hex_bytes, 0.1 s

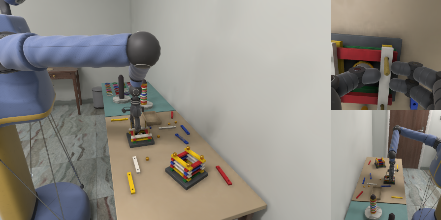R -157 592 1035, 0 100 0, -34 0 94, 14, tips 0 -20 159, 15 17 160, -15 16 160. Base. Camera 644, 2 40 92, 100 -5 0

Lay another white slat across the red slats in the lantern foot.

800800800800800800E588007EB801800814802800814802800800800
